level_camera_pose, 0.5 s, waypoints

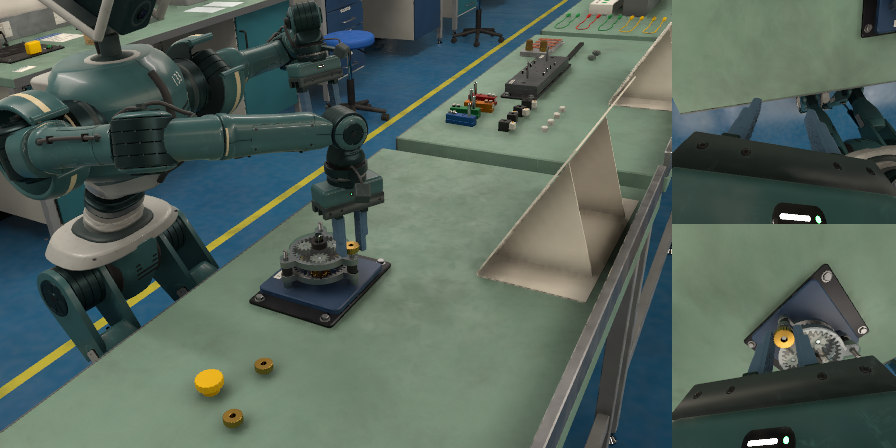R -10 573 1010, 1 100 -1, -87 0 -48, 27. L -57 483 1425, 12 98 -17, -79 -1 -61, 61. Base. Camera 669, -3 46 89, 100 6 0
R498643503501600499413500452027 L486621606512598483421499439061 B500500500

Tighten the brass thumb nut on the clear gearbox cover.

R497643503501600499405501532016
